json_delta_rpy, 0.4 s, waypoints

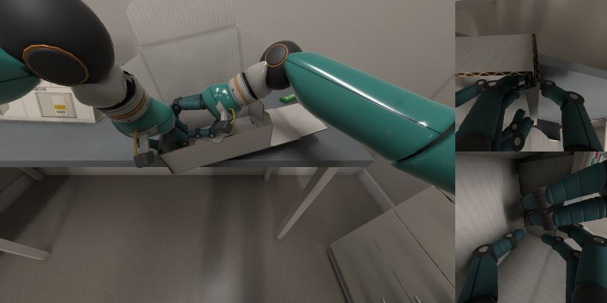R 481 99 803, 5 81 -59, -14 59 80, 38, tips 0 -19 144, 12 47 144, -12 24 146. L 444 125 785, 43 -6 -90, -14 98 -13, 5, tips 0 15 146, 12 -9 146, -12 -7 145. Base. Head 0 45. Camera 187 -1 1019, 71 0 -70, 0 -100 0

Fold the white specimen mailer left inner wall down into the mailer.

{"right": {"position": {"x": -2.4, "y": 3.7, "z": 4.1}, "rotation": {"roll": -2.3, "pitch": 0.0, "yaw": -0.4}, "grip": 0.33, "thumb": {"thumb_x": 0.0, "thumb_y": -10.8, "thumb_z": 1.2}, "index": {"index_x": 0.0, "index_y": -19.0, "index_z": 2.6}, "middle": {"middle_x": 0.0, "middle_y": 4.6, "middle_z": 0.2}}, "left": {"position": {"x": 0.3, "y": -1.4, "z": -0.8}, "rotation": {"roll": -0.1, "pitch": 0.0, "yaw": -0.1}, "grip": 0.00, "thumb": {"thumb_x": 0.0, "thumb_y": -26.0, "thumb_z": -15.0}, "index": {"index_x": 0.0, "index_y": 14.0, "index_z": -6.0}, "middle": {"middle_x": 0.0, "middle_y": 14.0, "middle_z": -7.0}}, "base": {"forward": 0.1, "left": -0.1, "turn_left": 0.0}}
